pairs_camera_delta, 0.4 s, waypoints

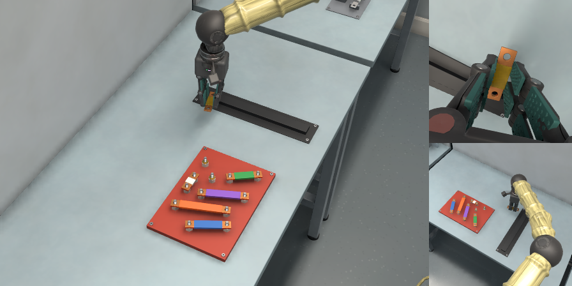R -10 -125 1797, -3 69 72, -97 -18 14, 21. Base. Camera 1289, 3 -70 -72

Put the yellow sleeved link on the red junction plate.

position x=-3 y=+113 z=-107 rotation rx=+0.8 ry=-16.0 rz=-17.0 grip=-9 | base forward=+0 left=+0 turn_left=+0.0
